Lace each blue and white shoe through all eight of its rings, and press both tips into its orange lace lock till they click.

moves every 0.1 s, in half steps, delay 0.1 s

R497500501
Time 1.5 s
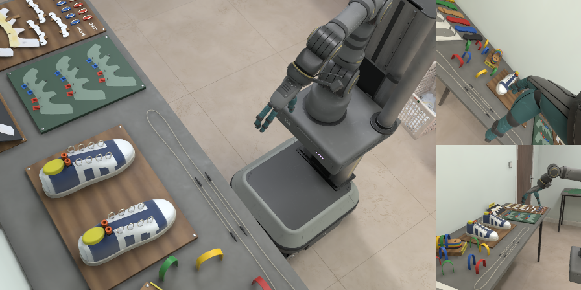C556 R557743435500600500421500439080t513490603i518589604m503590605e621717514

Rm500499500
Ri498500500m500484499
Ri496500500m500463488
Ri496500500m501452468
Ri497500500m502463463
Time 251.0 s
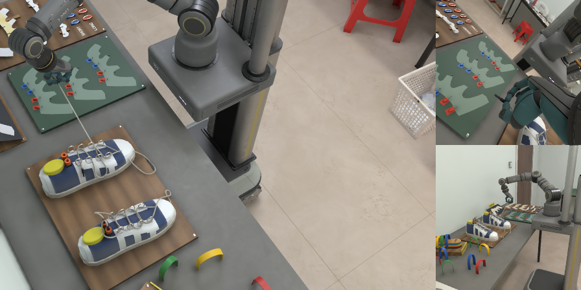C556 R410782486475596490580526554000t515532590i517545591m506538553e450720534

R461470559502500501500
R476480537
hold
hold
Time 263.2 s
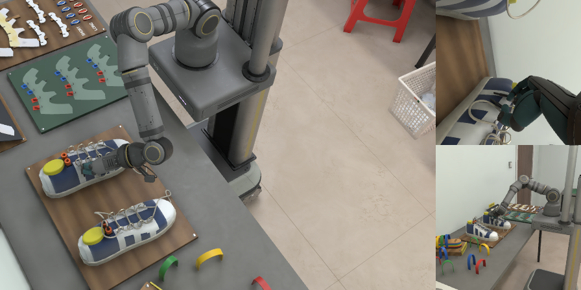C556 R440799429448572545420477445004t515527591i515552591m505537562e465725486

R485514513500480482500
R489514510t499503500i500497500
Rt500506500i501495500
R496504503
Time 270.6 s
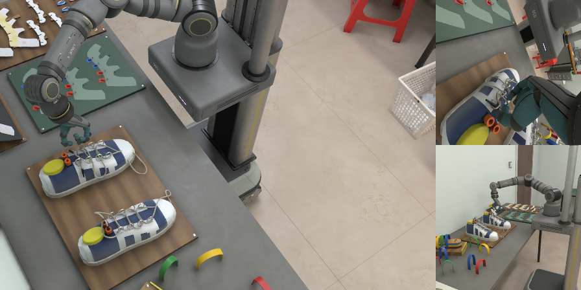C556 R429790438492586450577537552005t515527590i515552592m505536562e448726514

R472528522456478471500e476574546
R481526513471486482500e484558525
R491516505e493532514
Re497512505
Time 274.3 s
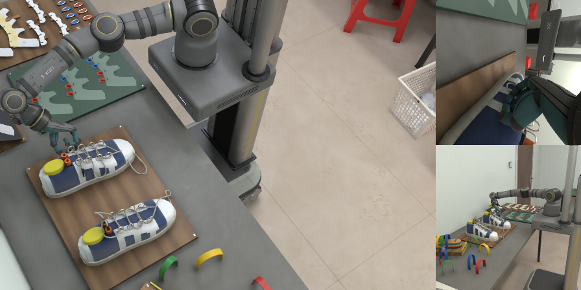C556 R423807442528573438582516556000t515529590i516546592m505537555e446753508

Rm500500502
Rm500500502
R499498502m500500502
R497490507
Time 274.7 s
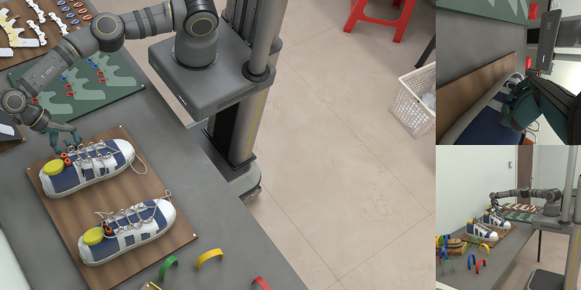C556 R423806442528573438582516556004t515527590i515551592m505536560e446753508

R496480514m500500502
R498468508
R504462500
R510460489
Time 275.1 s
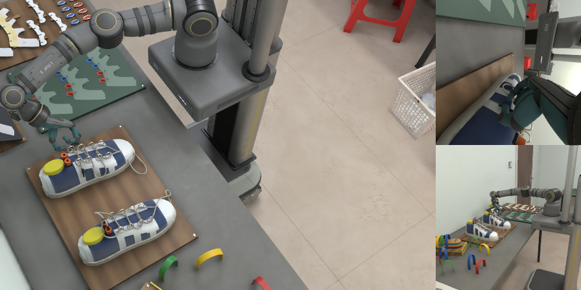C556 R423803443528573438582516555004t515527590i515552592m506536562e445751510

R510464487
R506476492
hold
hold
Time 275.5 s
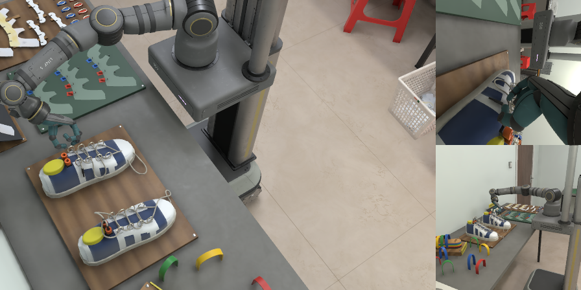C556 R424798441528573438582516555004t515527590i515552592m506536562e445748510

R500498500
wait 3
R504502500484500486500
R507504499472500476500
R509510495473502476500
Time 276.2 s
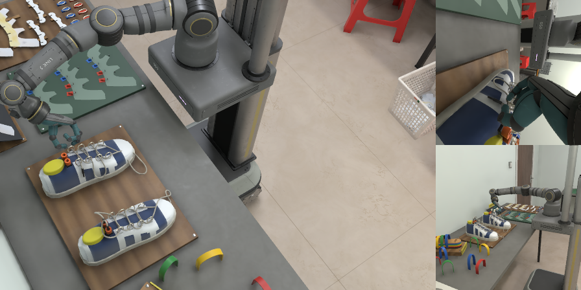C556 R425797441530570435582515555004t515527590i515552592m506536562e445748510

R509510491t500502501i500497500
R506508492495500496500t500504501i501495500
Rt500504500i501495500
R500502500t500504500i501495500
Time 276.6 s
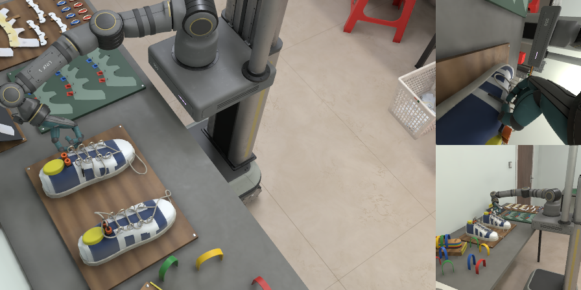C556 R426799439536561429584513553000t515529591i515549592m506536562e445753510

Rt500503500i500495500
Rt500503500i500495499
Rt500504500i501495499
Rt500505499i501495498
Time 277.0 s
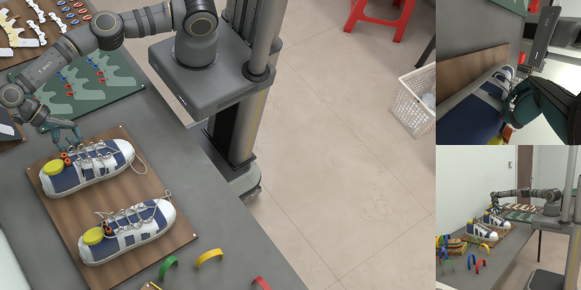C556 R426799439536561429584513553000t515532591i516544592m506536562e445753510

Rt500505499i501495498
Rt501509495i502491494m500500499
Rt502515490i503485489m500500497
Rt502513492i503487491
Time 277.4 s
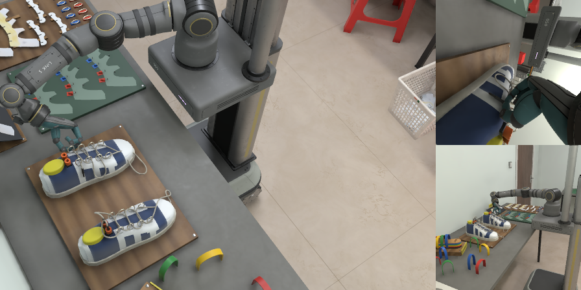C556 R426799439536561429584513553000t515533592i516544593m506536561e445753510

R499498502503500504500i503487490m500500497e498504504
R495492506520504518500t502513492m500500497
R490484513538506536500t502512492i503488491
R483474523554510550500m500500497
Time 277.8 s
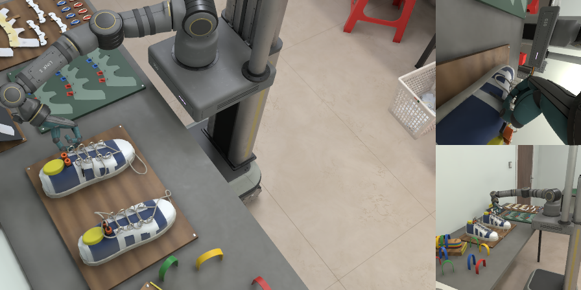C556 R426799440532567432583515553000t515533591i516543593m506536558e445753511

R476468533560510555500
R467458546561514553500m500500497
R458450556559514548500t502513492i503487491
R454450565548514540500t502515490i504485489m500501498
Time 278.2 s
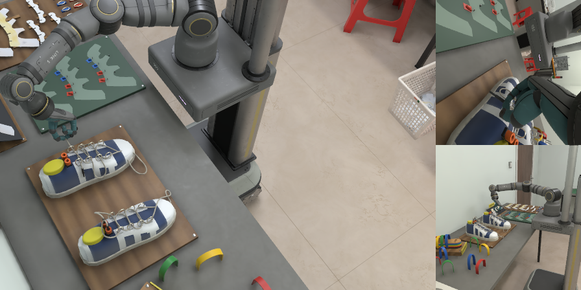C556 R420794446502591459581522554000t515533591i516543592m506536555e445740512

R453454566537510530500t502517488i504483487
R463460555526502521500i504484487
R475466539518492513500t502513492i503488491m500501499
R492468516514468507500t502511493i503489492
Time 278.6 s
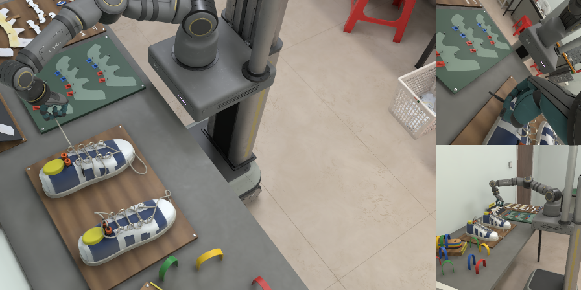C556 R412786458484597480579525556000t515534591i516542592m506537553e447731513

R504466500512446499500
R513464486513424495500e521484455
R518464480514414493500e527476447
R520466476515406492500e535468448
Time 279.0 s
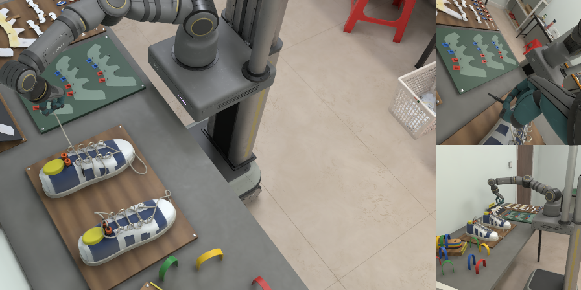C556 R412781458488598482562521576000t515533591i516542592m506538552e449728508

R519470474516406490500t502513492e540468452
R516478475515408487500e535474454
R515484474517414483500t502516490i503487490e536484453
R512490475520418481500e534496452
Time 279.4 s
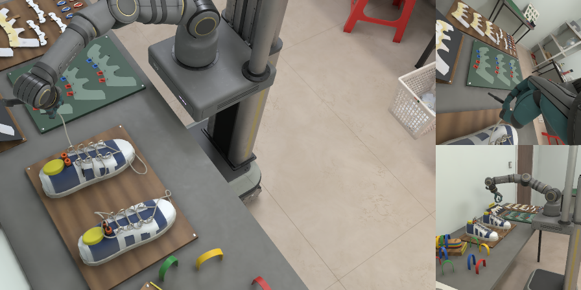C556 R417776453504599490507510599000t514533591i516542592m506538552e455723500

R510492474522420477500i503486489e532502451
R508494473524420478500t502516489e530506455
R509494471522422477500e527506462
R509496471522422477500t502513492i503489492
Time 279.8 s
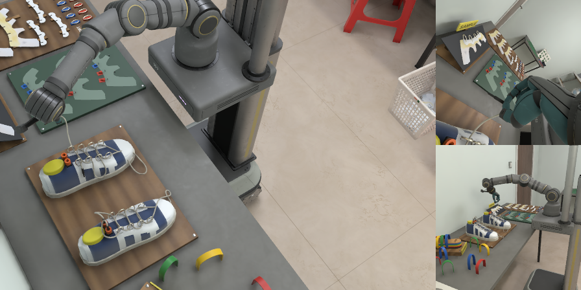C556 R419775449518598508460499592000t515533591i516542592m506538552e461723492

R508496473524422478500
R506500472525422479500
R507500470527422480500t502514491i503488491
R507502470533424482500t502513492i503489492
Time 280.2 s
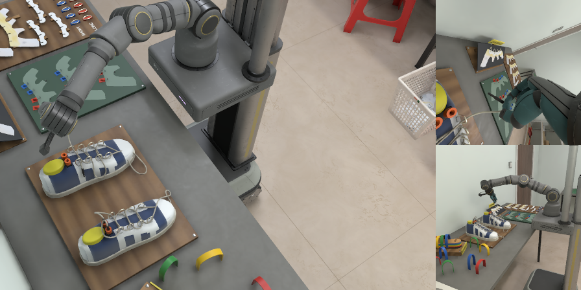C556 R420774445521593532423496564000t515533591i516542592m506538552e465724487

R506502472535424486500t502514491i503488491
R506506472538424489500t502513492i503489492
R506506472539424492500t502514491i503488491
R506508472539424492500t502513492i503489492
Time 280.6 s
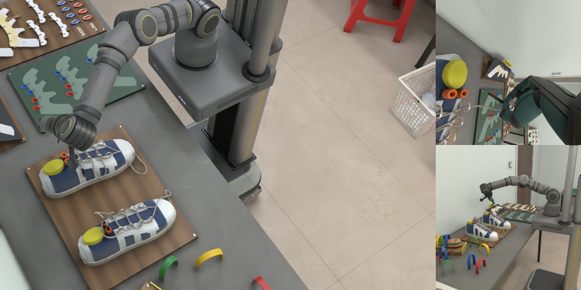C556 R421775441508582557403494522000t515533591i516542592m506538552e468724484

R506508472539426492500t502514491i503488491
R505512471544426496500t502513492
R504516473547426504500i503489492
R504520473546430510500
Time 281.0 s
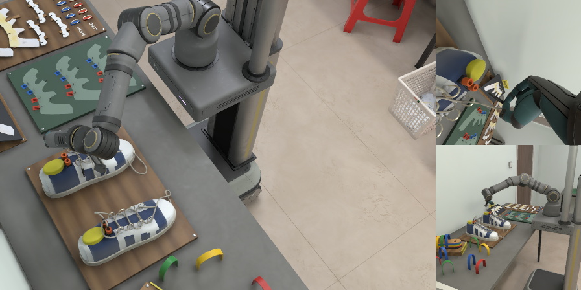C556 R422776436480565574403498476000t515533591i516542592m506538552e471721483

R504520478542438515500
R502514486528458511500
hold
hold
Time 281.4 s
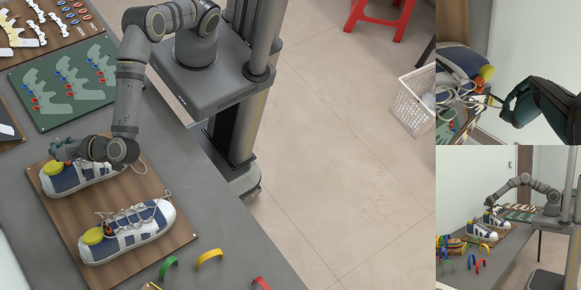C556 R421778433452546575416500446000t515533591i516542592m506538552e473719483

R499500502
hold
hold
R499500502500500500500
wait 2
R497510501513502515500
R497520501524504529500
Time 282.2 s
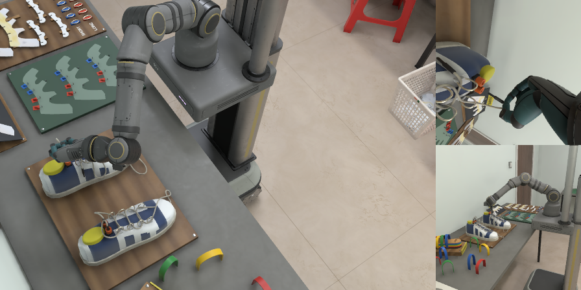C556 R421778432450544574417500444000t515533591i516542592m506538552e473719483

R498524499524504529500
R498520499
R497514501506500501500
R499512502508496488500
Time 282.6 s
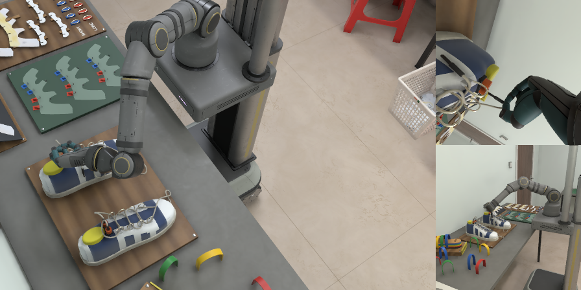C556 R421781432446528579416495445000t515533591i516542592m506538552e475726477

R497508501522488466500
R497506501534482447500
R496508500532482451500t502515490i503487490
R496512500521488465500t503517488i504485488
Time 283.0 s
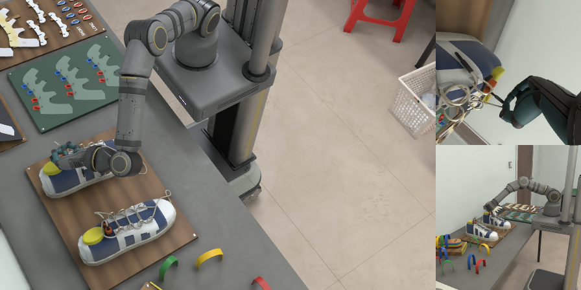C556 R421783432446527580420513442000t515533591i516542592m506538552e474725479

Rt503519486i504483486
R500508500t504521484i505482484
Rt504523482i505480482
Rt504524481i505480481
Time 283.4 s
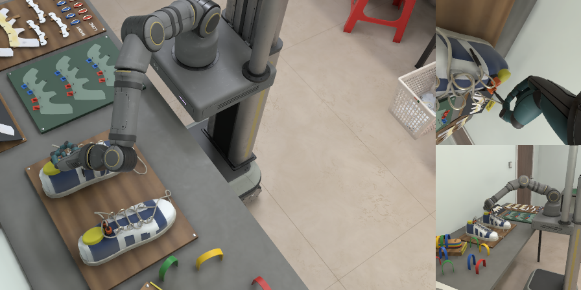C556 R420784432446528580426530440000t515533591i516542592m506538552e473724480

hold
hold
hold
hold
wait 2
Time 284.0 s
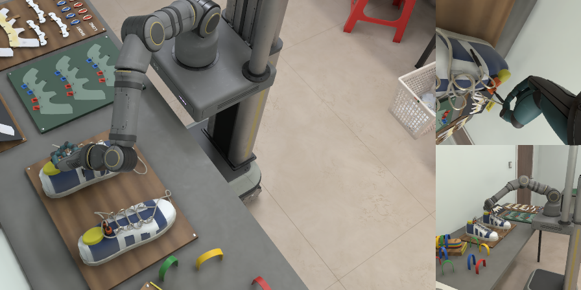C556 R420784432446528579426530440000t515534591i516542592m506538552e473724480

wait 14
R499512502
R499518502
R499524502
R502526501
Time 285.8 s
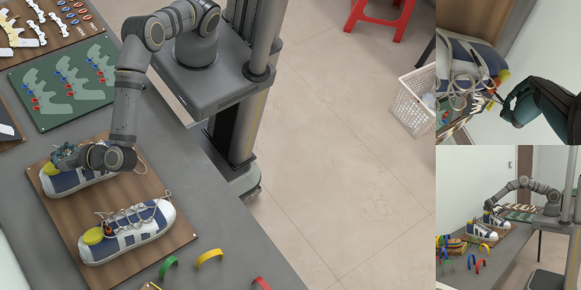C556 R420784432446528580426530440000t514534591i516542592m506538552e473725480

hold
hold
hold
hold
hold
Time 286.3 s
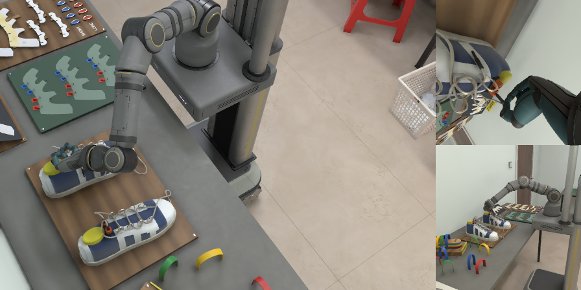C556 R420785432446528579426529439000t515534591i516542592m506538552e473725480

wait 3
R499508502
R499500502t504522482
R499496502t503517488i504486487m500499502
Rt501504496i501499496m500497504
Rt500494499i499509499m500500506
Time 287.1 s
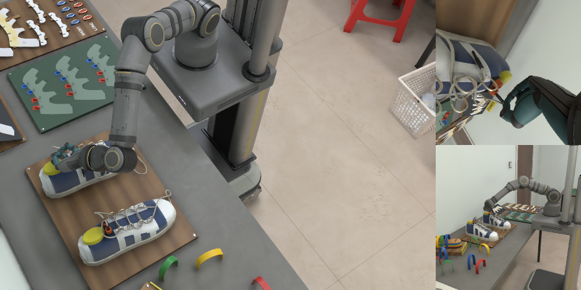C556 R420785432446528579426530439000t514534591i516542592m506537553e473725480

Rt500492500i499510500m499500508
Rt500491501i498510501
Rt500495501i499504501
hold
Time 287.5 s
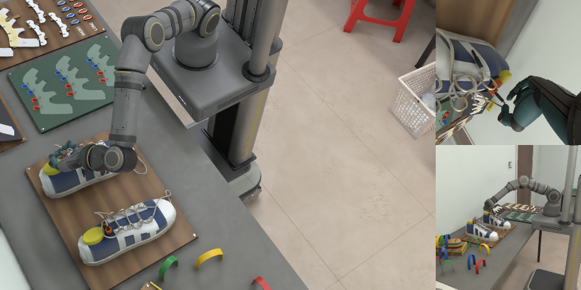C556 R420785432446528580426530440004t514528590i515552591m505537561e473725480

R500500500t500501500m500500501
R506496492t500501500
R514494480
R521492470497500501500
R528496464490502502500
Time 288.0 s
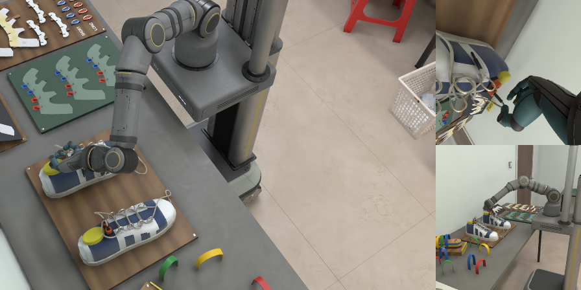C556 R421784431446528580426530440006t515526591i515553592m505537562e473725479

R538502461471506506500
R546508462449510509500
R546514473438512510500
R536522488438512510500
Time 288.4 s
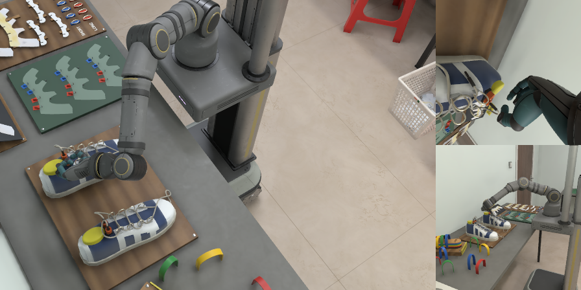C556 R428785424448538576424520438005t515527591i515553592m505537562e476727476

R527534504445510509500
R519544511452508508500
R516546514461508508500
R512542512469506505500
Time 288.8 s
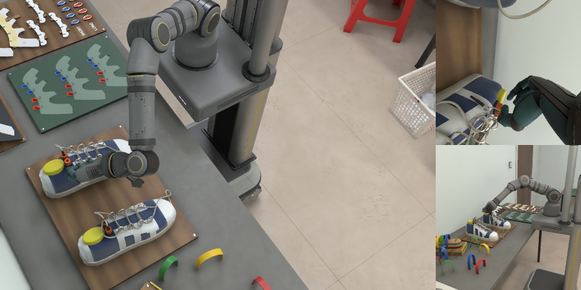C556 R433791422449559563420494441005t515527591i515553592m505537562e476723478

R507528510480504504500
hold
hold
hold
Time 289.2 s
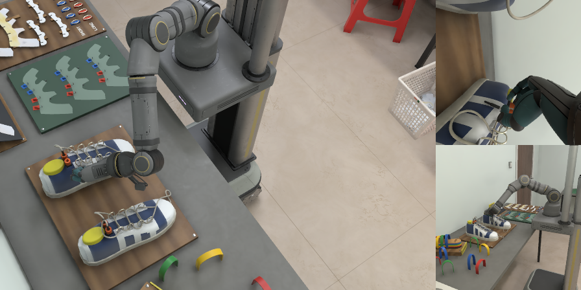C556 R435796424449566555418484445005t515527591i515553592m505537562e476723479

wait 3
R493502510513492495500
R486504520527486490500
R484508524526486492500
R486510520t500502500i500497500
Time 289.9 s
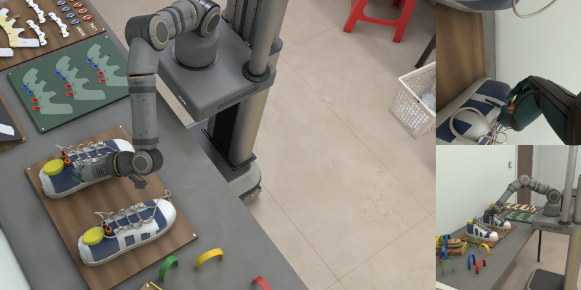C556 R434797425448563558420489441005t515527591i515553592m505537562e475723480

R492510512t500504500i501495500
Ri501495500
Rt500503500i501495500
Rt500503500i500495500
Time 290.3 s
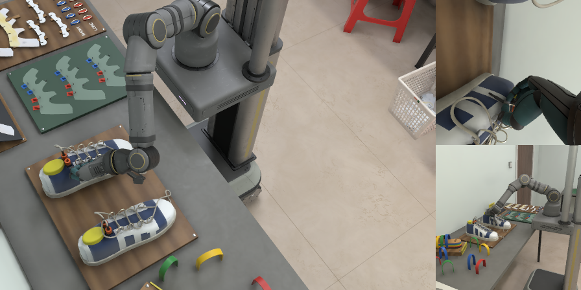C556 R433798427447560560422494438001t515529591i515549592m505537562e474722480

Ri500495500
Rt500504499i501495499
Ri501495499
Rt500505499i501495498
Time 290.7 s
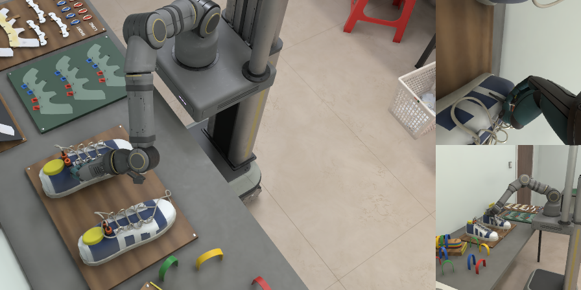C556 R433798427447561560422494438000t515532591i516545592m505537562e474722480

Ri501495498
Rt501505497i501495496
Rt502514491i503486490m500500498
Rt503521485i504480483m500500497
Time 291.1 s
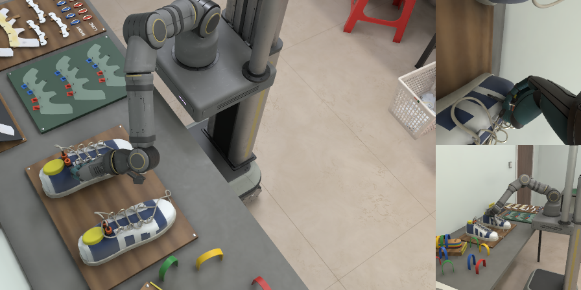C556 R433798427447561560422494438000t515533591i517544593m505537562e474722480

Rt502517489i503484488
R500498500496500498500t501511493i502489492m500500497
R505492494476500491500t501510494i502490493e486482520
R509486486450502483500m500500497
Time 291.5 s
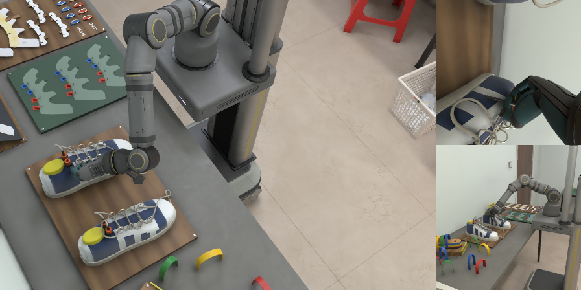C556 R433798427447561560422494438000t515535590i516541591m505537559e474722480

R516480476429502478500
R521474470420502473500m500500497
R529462456422496468500
R535452444429490467500m500500498
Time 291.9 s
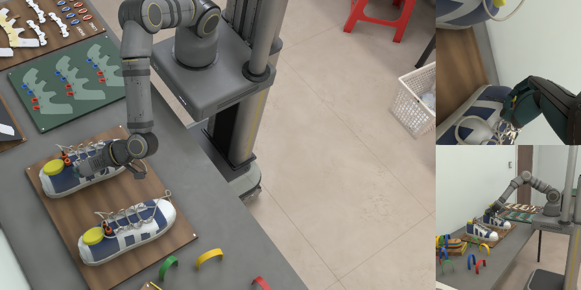C556 R435796423456583535420482443000t515534590i517541591m505537556e471715488

R541450435443486471500m500500498
R542452434456488477500t502512493i502489493
R535458444472494485500t502513492i502488492m500501498
R523458460491502491500
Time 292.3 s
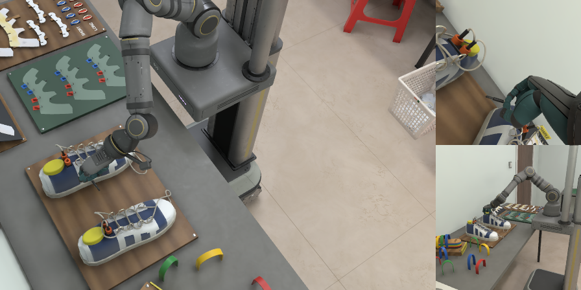C556 R443789411472596499420476446000t515534590i517541591m505537554e470708495

R500452491521516499500t503515490i503487490
R480444519548530505500e513520464
R465450541570536511500
R458464551580532513500t503517489i504485488
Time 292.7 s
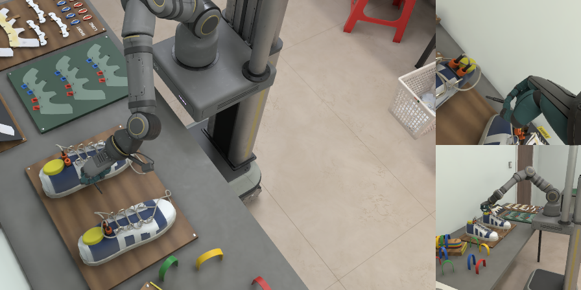C556 R444781408474596506416480450000t515534590i516541591m505538553e472709492

R453480553585520516500t503519487i504484486
R449490551586508518500t504521485i505482484
R445502551582498523500t504522483i505481482
R443510551578488528500t505522483
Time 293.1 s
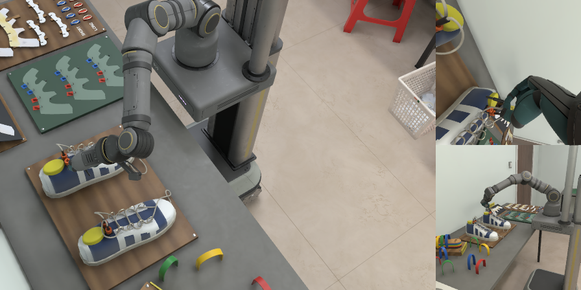C556 R436776418470579554410495457000t514535590i516541591m505538552e475718482

R445520547568480530500
R450526541555476528500t505521484i505481483
R467520529535482519500t504517488i504484487m500500499
Rt503513492i503488491m500501499
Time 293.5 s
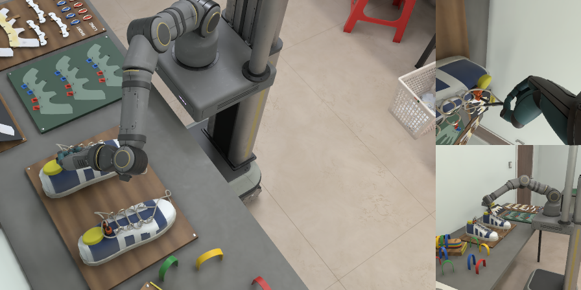C556 R427777426453544576415500447000t514535590i516541591m505538552e476724478

R495502506505498503500t502511493i502490492
hold
Rm500499501
hold
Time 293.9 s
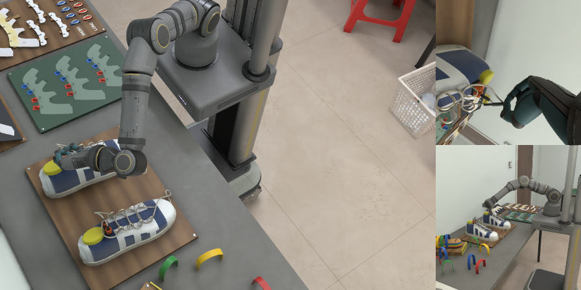C556 R424778428448536577417500444000t513534591i516541591m505539551e476724478

Rt503512493
Ri502489492
Rt503513492
Ri502488491
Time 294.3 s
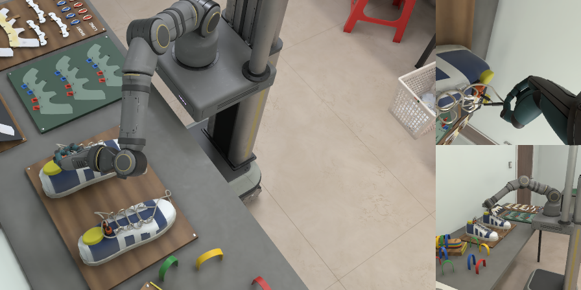C556 R424778428448536578417500444000t514534591i517541591m505538552e476724478

hold
Rt503514491i503487490
hold
Rt503515491
